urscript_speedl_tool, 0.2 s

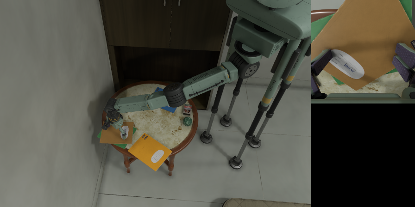R -228 1404 891, 0 100 0, -72 0 70, 120. Base. Camera 1933, 0 79 62, 100 0 0

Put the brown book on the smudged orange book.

speedl(in_tool([-0.070, 0.019, 0.011, 0.00, 0.00, 0.00]), a=5)
rq_move(1)
set_base([0.000, 0.000, 0.00])
